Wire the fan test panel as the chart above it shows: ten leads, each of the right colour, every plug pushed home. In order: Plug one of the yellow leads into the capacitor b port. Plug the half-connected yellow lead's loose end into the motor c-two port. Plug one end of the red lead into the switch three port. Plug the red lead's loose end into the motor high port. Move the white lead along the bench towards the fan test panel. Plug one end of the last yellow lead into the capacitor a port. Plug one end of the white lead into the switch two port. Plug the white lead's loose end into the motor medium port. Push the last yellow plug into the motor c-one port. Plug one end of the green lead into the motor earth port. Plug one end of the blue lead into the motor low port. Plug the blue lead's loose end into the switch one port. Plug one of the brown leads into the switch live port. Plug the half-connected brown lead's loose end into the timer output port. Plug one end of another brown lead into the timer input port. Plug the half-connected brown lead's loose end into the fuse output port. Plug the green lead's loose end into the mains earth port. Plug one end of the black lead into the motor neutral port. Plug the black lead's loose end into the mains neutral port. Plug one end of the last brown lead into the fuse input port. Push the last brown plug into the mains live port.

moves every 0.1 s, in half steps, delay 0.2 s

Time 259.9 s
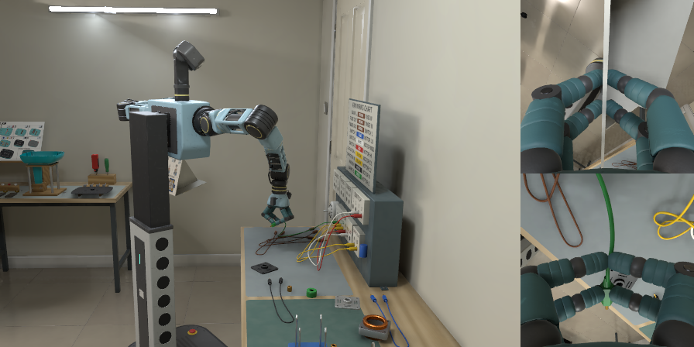C512 R524638689496600494585500447000t519495609i519507609m481509608r481490608e504525645 L383583874480597485577525558000t519504629i519491629m481491630r481503629e336540833

R553484340
R553498340500502500500
R553516340
R549538350
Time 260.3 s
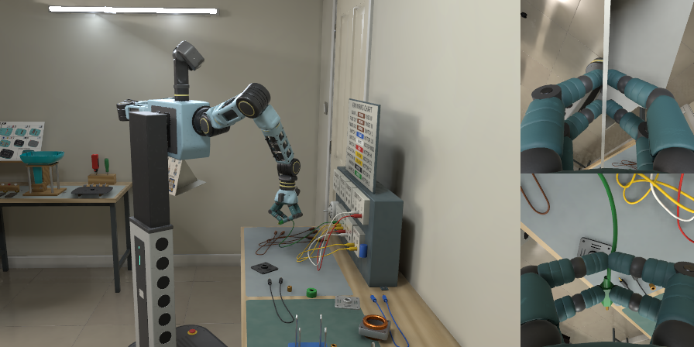C512 R532632666495600494584501446000t519495609i519507609m481509608r481490608e498514644 L383583874480597485577525558000t519504629i519491629m481491630r481503629e336540833

R543572369
R533604395
R519634432
R509650465496500499500
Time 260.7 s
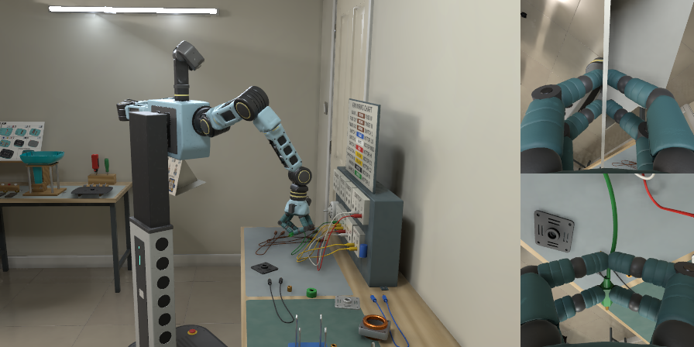C512 R540639643495600495584501445000t519495609i519507609m481509608r481490608e500524642 L383583874480597485577525558000t519504629i519491629m481491630r481503629e336540833

R500648487
R496634499
R496604500
R495574502
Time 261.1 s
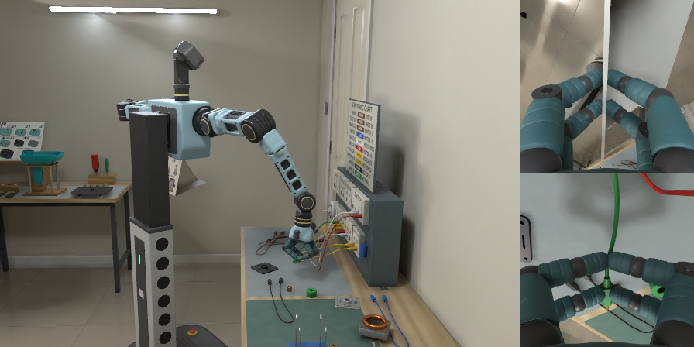C512 R542662637495600494584501445000t519495609i519507609m481509608r481490608e505544644 L383583874480597485577525558000t519504629i519491629m481491630r481503629e336540833

R497544501
R497522501t500506495r500508494
Rt500499498i500497496m500498497r500502497
Rt500489500i500509499m500508500r500493500
